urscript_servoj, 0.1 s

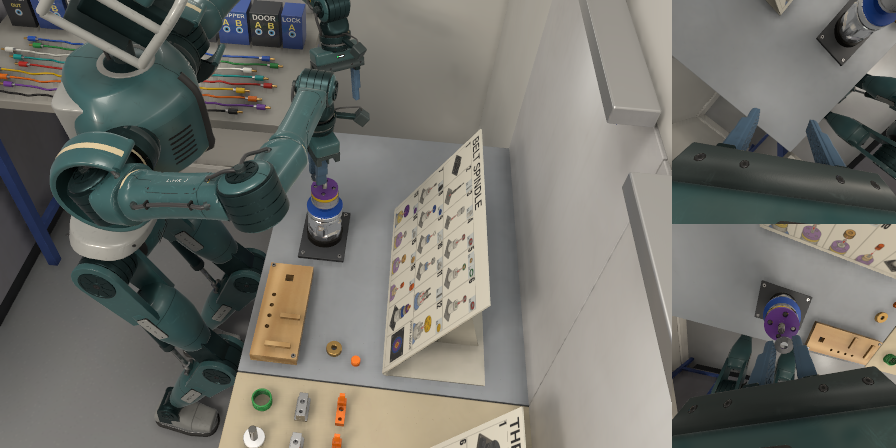R joints 113 18 -99 106 -70 83 54, 374 -12 202, 0 0 -100, 51 -86 0, 24. L joints 107 74 -98 124 -79 80 -10, 386 258 181, 13 -22 -97, -87 -50 0, 66. Torso joints 371. Base. Camera 517 -911 1103, -8 65 -76, 99 13 1
servoj([1.9667, 0.3183, -1.7241, 1.8484, -1.2130, 1.4537, 0.9457]) # right
rq_move(198) # right
servoj([1.8666, 1.2843, -1.7042, 2.1574, -1.3724, 1.3966, -0.1759]) # left
rq_move(103) # left
set_torso([0.371])
set_base([0.000, 0.000, 0.0000])

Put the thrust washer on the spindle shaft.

servoj([1.9575, 0.2982, -1.7266, 1.8057, -1.2172, 1.4579, 0.9241]) # right
rq_move(222) # right
